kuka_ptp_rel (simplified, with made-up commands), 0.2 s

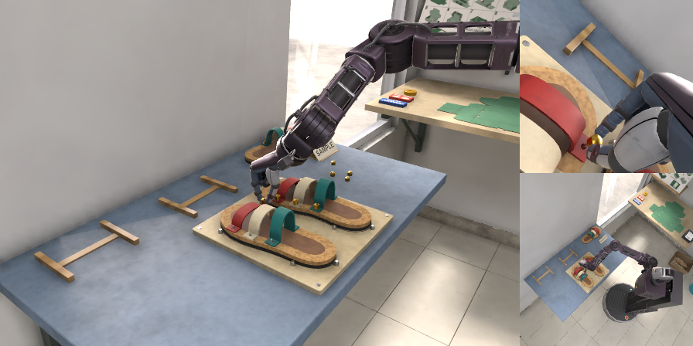R joints 88 21 -116 80 52 -69 107, 606 -103 56, 1 -1 -100, 86 -51 2, 2, tips 12 28 104, 14 49 106, 6 37 58, -9 34 51, -18 33 47. Torso joints 720. Base. Camera 521 714 513, 10 -89 -44, -99 -12 2

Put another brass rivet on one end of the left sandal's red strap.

PTP_REL {A1 -0.14, A2 -0.09, A3 0.03, A4 -0.18, A5 -0.06, A6 0.05, A7 -0.02}
GRIP(0.0)
